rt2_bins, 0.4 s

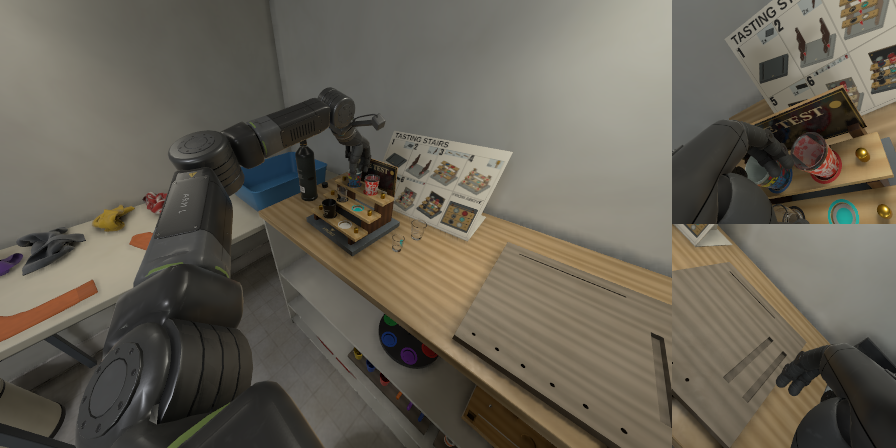R 400 -300 234, 8 2 -100, 96 26 9, 61, tips 14 9 124, 24 85 126, 6 85 125, -10 40 66, -21 39 60. L 582 496 225, 1 0 -100, -96 -27 -1, 48, tips 15 -15 124, 24 -78 125, 6 -78 125, -10 -40 66, -22 -39 59. Base. Head 46 34. Camera 76 64 511, 55 59 -59, 72 -70 -3

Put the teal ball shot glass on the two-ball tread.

0 128 128 128 128 128 128 91 128 128 128 128 128 128 128 128 128 128 128 128 128 128 128 128 107 128 127 128 39 126 128 128 128 128 128 128 128 128 128 128 128 128 128 128 128 128 128 128 128 128
